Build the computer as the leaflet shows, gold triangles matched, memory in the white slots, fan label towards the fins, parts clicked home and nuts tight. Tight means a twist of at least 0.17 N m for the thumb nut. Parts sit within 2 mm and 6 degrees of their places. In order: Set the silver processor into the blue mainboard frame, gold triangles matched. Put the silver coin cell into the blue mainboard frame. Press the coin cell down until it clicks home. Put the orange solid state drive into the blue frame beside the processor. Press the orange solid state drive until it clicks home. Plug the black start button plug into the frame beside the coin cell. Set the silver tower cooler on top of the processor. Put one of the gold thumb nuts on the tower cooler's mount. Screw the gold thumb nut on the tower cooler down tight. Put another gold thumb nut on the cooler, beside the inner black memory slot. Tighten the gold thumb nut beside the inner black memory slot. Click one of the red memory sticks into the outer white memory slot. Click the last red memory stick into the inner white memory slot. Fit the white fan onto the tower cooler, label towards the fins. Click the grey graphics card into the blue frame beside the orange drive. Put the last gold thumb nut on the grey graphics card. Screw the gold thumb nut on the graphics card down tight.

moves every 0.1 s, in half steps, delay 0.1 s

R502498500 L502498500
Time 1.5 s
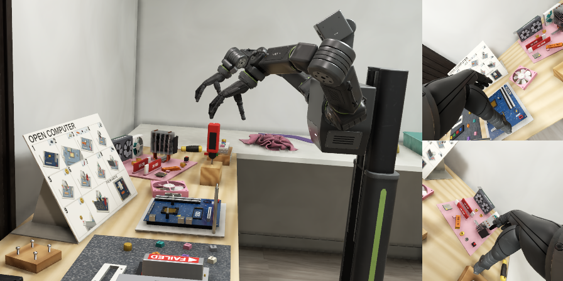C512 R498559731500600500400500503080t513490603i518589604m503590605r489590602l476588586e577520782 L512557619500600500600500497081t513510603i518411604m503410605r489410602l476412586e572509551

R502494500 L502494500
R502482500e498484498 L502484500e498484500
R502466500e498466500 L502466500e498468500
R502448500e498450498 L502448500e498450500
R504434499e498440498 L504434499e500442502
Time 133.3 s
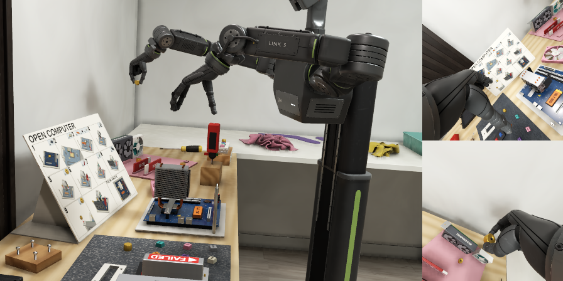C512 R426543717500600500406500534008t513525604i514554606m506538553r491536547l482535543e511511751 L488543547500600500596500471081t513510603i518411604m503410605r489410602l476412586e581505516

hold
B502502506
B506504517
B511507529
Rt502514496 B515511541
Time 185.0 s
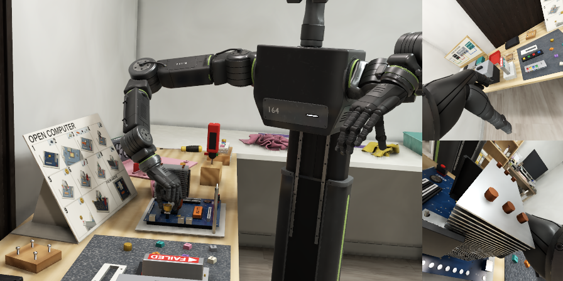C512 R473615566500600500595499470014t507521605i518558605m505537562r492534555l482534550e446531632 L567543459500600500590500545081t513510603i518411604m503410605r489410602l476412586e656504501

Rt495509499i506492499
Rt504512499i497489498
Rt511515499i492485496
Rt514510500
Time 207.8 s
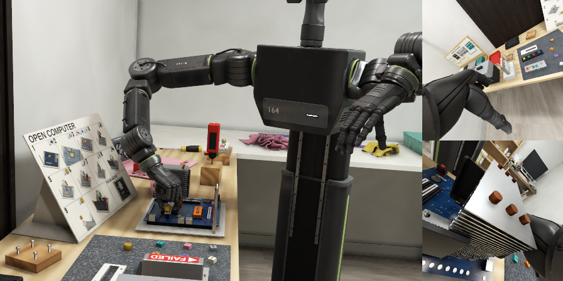C512 R473615567500600500595499470014t507521605i517558605m506537559r492534553l482534548e446531632 L567543459500600500590500545081t513510603i518411604m503410605r489410602l476412586e656504501

Rt495509500i506492499
Rt504512500i498489498
Rt512516498i493485495
Rt514510499i493488496
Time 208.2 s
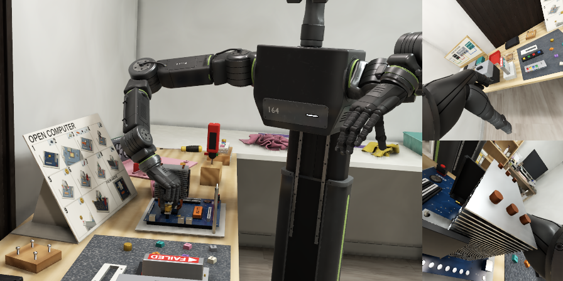C512 R473615566500600500595499470001t500530605i525549605m506537559r492534553l482534548e446531632 L567543459500600500590500545081t513510603i518411604m503410605r489410602l476412586e656504501

hold
Rt513510498
Rt513511497i495488495
Rt513513496i495488495
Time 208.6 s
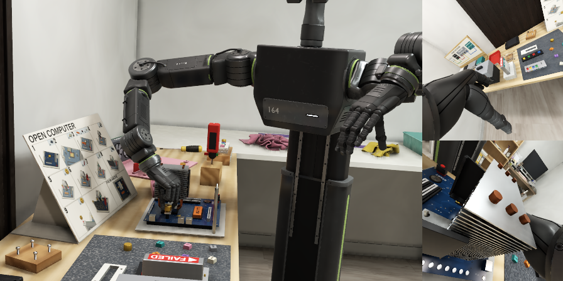C512 R473615566500600500595499470002t503528605i522550605m506537559r492534553l482534548e445531632 L567543459500600500590500545081t513510603i518411604m503410605r489410602l476412586e656504501

Rt512514495i494487494
Rt512515495
Rt512516494
hold
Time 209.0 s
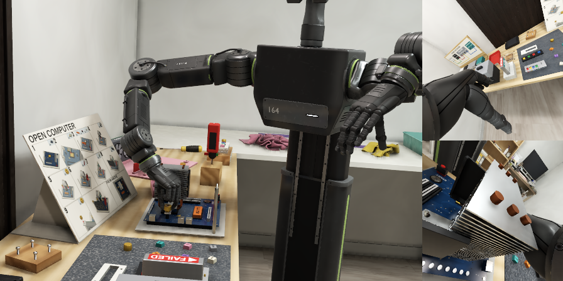C512 R473615567501600500595499470006t507526605i516552605m506537559r492534553l482534548e446531632 L567543460500600500590500545081t513510603i518411604m503410605r489410602l476412586e656504501

Rt506500500i497502500
Rt505498500i497504500
Rt505496500i498506500
Rt501497500i500504500
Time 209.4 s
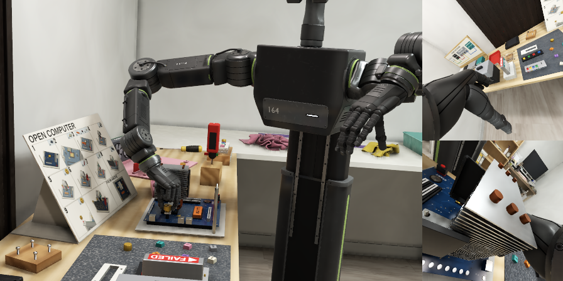C512 R473615566500600500595499470011t511523605i513556605m506537559r492534553l482534548e445531632 L567543459500600500590500545081t513510603i518411604m503410605r489410602l476412586e656504501

Rt494499500i505501500
Rt488503500i511497500
Rt487506500i513494500
Rt492508499i509493499
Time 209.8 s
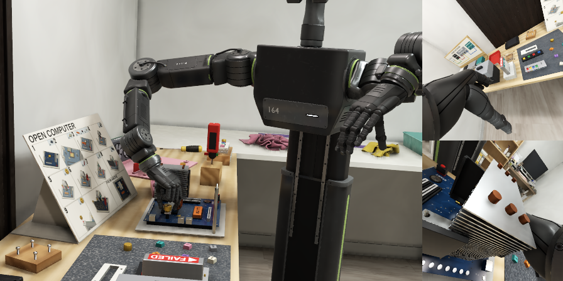C512 R473615566500600500595499470012t504522605i520557606m506537559r492534553l482534548e446531632 L567543459500600500590500545081t513510603i518411604m503410605r489410602l476412586e656504501

Rt501510499i501490498
Rt509514498i494486496
Rt512515498i492485495
Rt513509499i493489496
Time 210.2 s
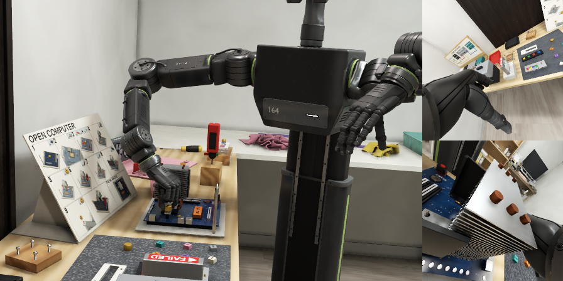C512 R473615566500600500595499470000t501530605i524548605m506537559r492534553l482534548e446531632 L567543459500600500590500545081t513510603i518411604m503410605r489410602l476412586e656504501

Rt513509499
Rt513510498
Rt514512497i496489495
Rt514513496i496488495
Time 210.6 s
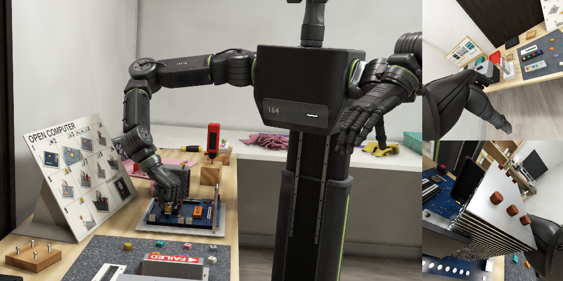C512 R473615567500600500595499470002t502529605i521550605m506537559r492534553l482534548e446531632 L567543460500600500590500545081t513510603i518411604m503410605r489410602l476412586e656504501

Rt514514495i495488494
hold
Rt514515495
Ri499485495
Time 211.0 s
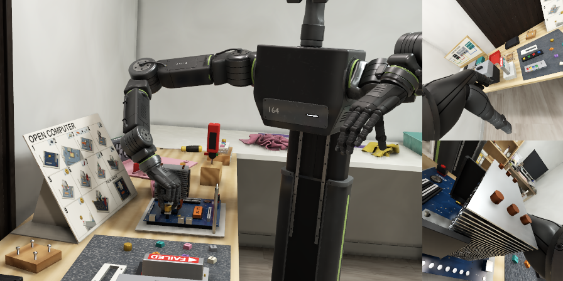C512 R473615567501600500596499470005t505527604i516552605m506537559r492534553l482534548e445531632 L567543459500600500590500545081t513510603i518411604m503410605r489410602l476412586e656504501

Rt508498500i497503500
Rt508495500i497506500
Rt506495500
Rt499497500i503503500
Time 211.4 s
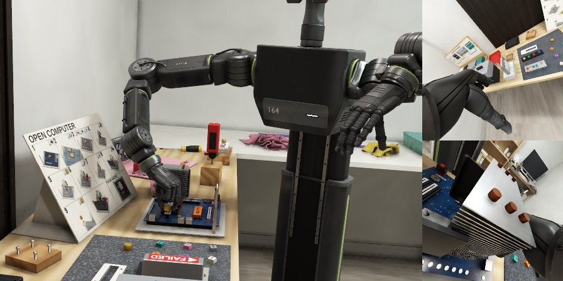C512 R473615566500600500595499470011t511523605i513556605m506537559r492534553l482534548e445531632 L567543459500600500590500545081t513510603i518411604m503410605r489410602l476412586e656504501

Rt491501500i509499500
Rt486505500i512495500
Rt488507500i511494500
Rt497509500i504492499
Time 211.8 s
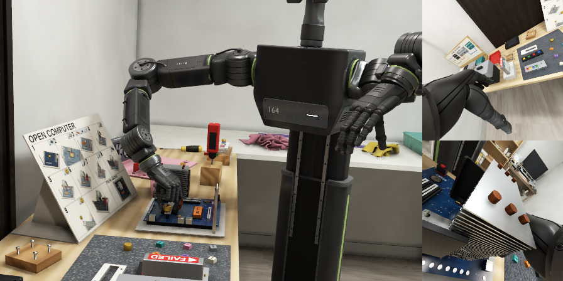C512 R473615566500600500595499470010t501523605i523555605m506537559r492534553l482534548e446531632 L567543459500600500590500545081t513510603i518411604m503410605r489410602l476412586e656504501

Rt507513499i497488497
Rt512516498i492484495
Rt514510499i493489496
hold
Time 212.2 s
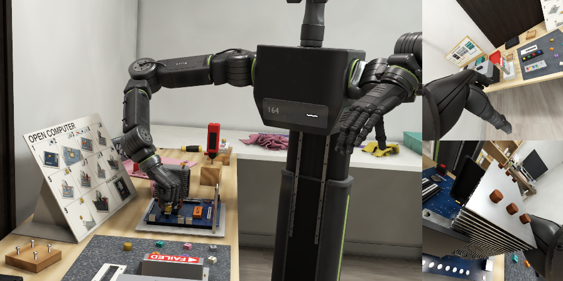C512 R473615566500600500595499470000t501531605i523549605m506537559r492534553l482534548e445531632 L567543459500600500590500545081t513510603i518411604m503410605r489410602l476412586e656504501

Rt514509498
Rt514511497i496489495
Rt514512496i495488495
Rt514514495
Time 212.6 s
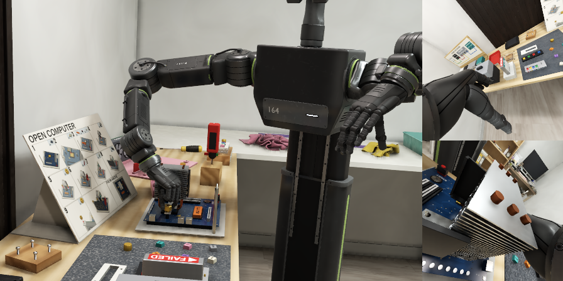C512 R473615567501600500596499470003t502528605i521550605m506537559r492534553l482534548e446531632 L567543460500600500590500545081t513510603i518411604m503410605r489410602l476412586e656504501

hold
Rt514515495i498486494
hold
Rt509498501i496502500
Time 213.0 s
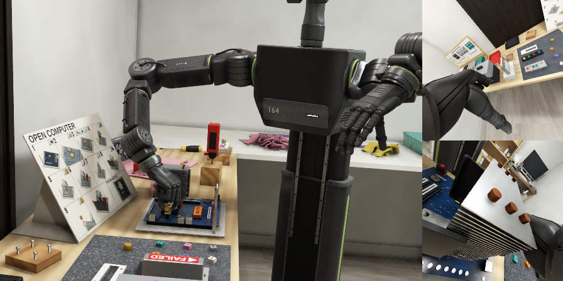C512 R473615566501600500596499471004t504528604i516552605m506537559r492534553l482534548e445531632 L567543459500600500590500545081t513510603i518411604m503410605r489410602l476412586e656504501

Rt510495501i497505500
Rt509493501i498506500
Rt502496500i501504500
Rt493499500i506501500
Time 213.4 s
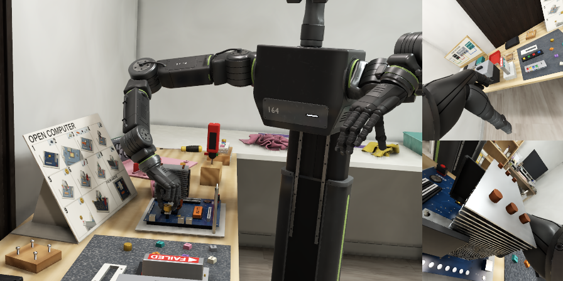C512 R473615566500600500595499470013t512522605i513557605m506537559r492534553l482534548e445531632 L567543459500600500590500545081t513510603i518411604m503410605r489410602l476412586e656504501

Rt487504500i511496500
Rt487507500i512493500
Rt493508499i507492499
Rt503511499i499490498
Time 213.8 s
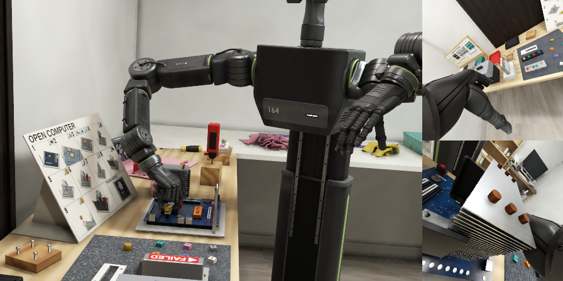C512 R473615566500600500595499470008t499524605i525554605m506537559r492534553l482534548e446531632 L567543459500600500590500545081t513510603i518411604m503410605r489410602l476412586e656504501

Rt511515499i494486496
Rt513515498i493486495
Rt514509499i494489496
Rt514509498
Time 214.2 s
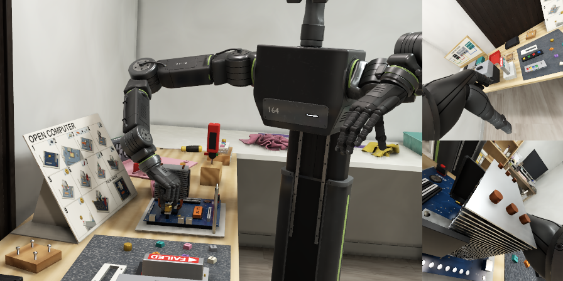C512 R473615566500600500595499470000t501531605i524548605m506537559r492534553l482534548e445531632 L567543459500600500590500545081t513510603i518411604m503410605r489410602l476412586e656504501

Rt514510497i494489495
hold
Rt514513496i495488494
Rt514514495i495488494
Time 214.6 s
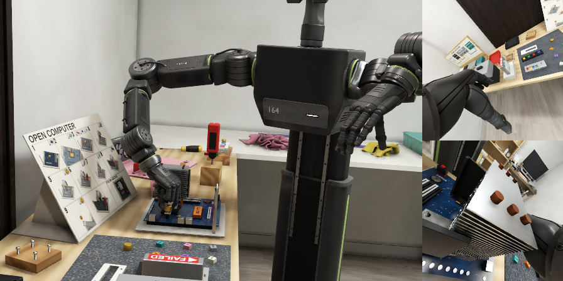C512 R473615567501600500596499470002t502528604i521550605m506537559r492534553l482534548e446531632 L567543460500600500590500545081t513510603i518411604m503410605r489410602l476412586e656504501

Rt515515495
hold
Ri499485495
Rt509510497i499490497
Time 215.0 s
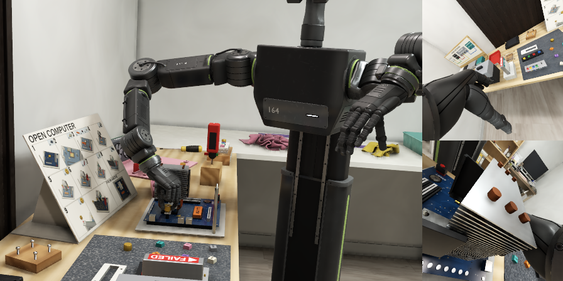C512 R473615566501600500596499471004t504528604i515552605m506537559r492534553l482534548e445531632 L567543459500600500590500545081t513510603i518411604m503410605r489410602l476412586e656504501

Rt509500500i499499500
Rt508493501i499506500
hold
Rt505496500
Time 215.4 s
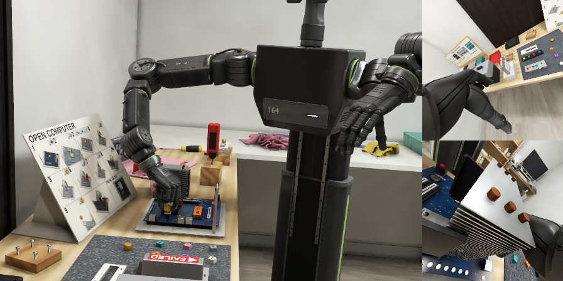C512 R473615566500600500595499470011t510523605i513556605m506537559r492534553l482534548e445531632 L567543459500600500590500545081t513510603i518411604m503410605r489410602l476412586e656504501

Rt501498500i500502500
Rt499499500
Rt500501500
Rt500500499m500500501r500500501
